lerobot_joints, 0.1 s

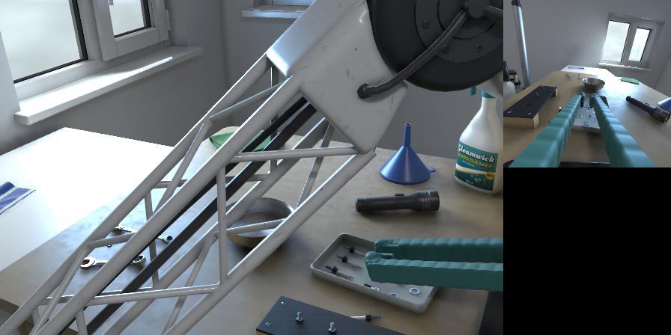R joints 6 43 93 43 106 30, 706 208 55, -63 72 -29, 75 66 0, 16. Torso joints 154. Camera 335 -423 569, 22 88 -43, 96 -27 -6
{"j1.pos": 5.5, "j2.pos": 43.1, "j3.pos": 92.8, "j4.pos": 43.1, "j5.pos": 106.2, "j6.pos": 29.7, "grip.pos": 8, "t1.pos": 153.9}

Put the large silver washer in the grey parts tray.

{"j1.pos": 5.4, "j2.pos": 43.4, "j3.pos": 93.3, "j4.pos": 43.0, "j5.pos": 105.5, "j6.pos": 29.2, "grip.pos": 8, "t1.pos": 153.8}
